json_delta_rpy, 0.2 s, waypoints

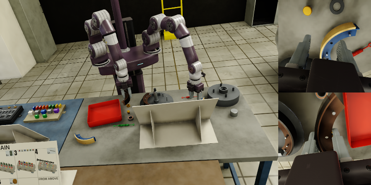R 337 -78 1002, 1 1 -100, -15 -99 -1, 31. L 463 330 934, 1 0 -100, -94 -35 -1, 54. Base. Camera 1500 -162 1773, -83 12 -55, 23 96 -15

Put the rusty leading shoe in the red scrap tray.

{"right": {"position": {"x": -19.1, "y": -49.9, "z": -18.6}, "rotation": {"roll": -0.5, "pitch": 0.1, "yaw": 1.5}, "grip": 0.00}, "left": {"position": {"x": -8.7, "y": 4.0, "z": 2.9}, "rotation": {"roll": 0.0, "pitch": 0.0, "yaw": -7.5}}, "base": {"forward": 0.0, "left": -0.2, "turn_left": 0.0}}
